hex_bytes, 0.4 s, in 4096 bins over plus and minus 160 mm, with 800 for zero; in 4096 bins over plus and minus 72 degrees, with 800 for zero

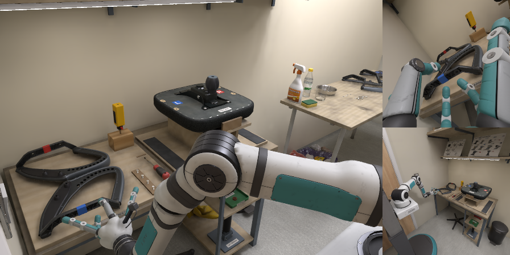R -263 667 703, -58 -3 82, 2 100 5, 49, tips 0 -33 146, 112 -36 130, 19 27 146, -19 26 146, -111 -36 131. Base. Camera 791, 1 46 89, 100 -2 0

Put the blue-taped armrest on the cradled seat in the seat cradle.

7F285D8498087F07FDB00800800800800800800800800800800800800800800800800800800
